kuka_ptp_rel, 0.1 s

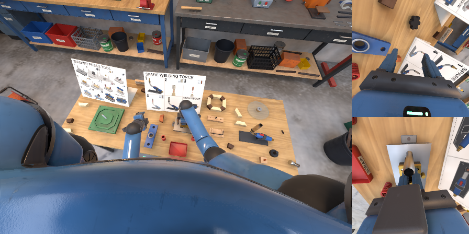R joints -31 17 69 0 -86 -67, 470 18 62, 0 1 -100, 99 14 0, 14. L joints 11 -24 116 0 -52 -80, 422 282 137, 63 12 -77, 71 31 63, 65. Torso joints 838. Base. Camera 91 10 923, 43 7 -90, 17 -99 0

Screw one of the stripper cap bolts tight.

R: PTP_REL {A1 0.26, A2 0.04, A3 -0.10, A4 0.43, A5 0.49, A6 -13.06}
L: PTP_REL {A1 -0.09, A2 -0.01, A3 0.02, A4 -0.09, A5 -0.01, A6 0.11}
